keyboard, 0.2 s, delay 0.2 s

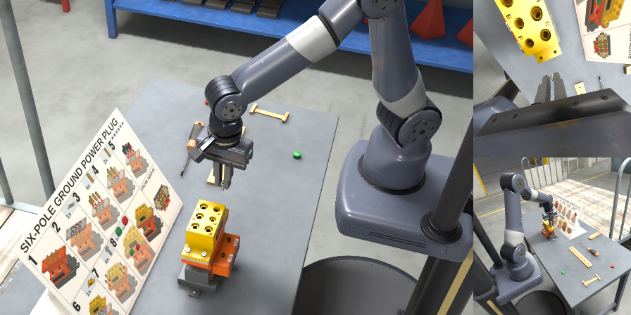R 8 894 898, 0 100 1, -93 0 37, 10. Base. Camera 1893, 3 68 74, 100 -4 0

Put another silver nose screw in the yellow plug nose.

> d1 f9 s7 q1 x3
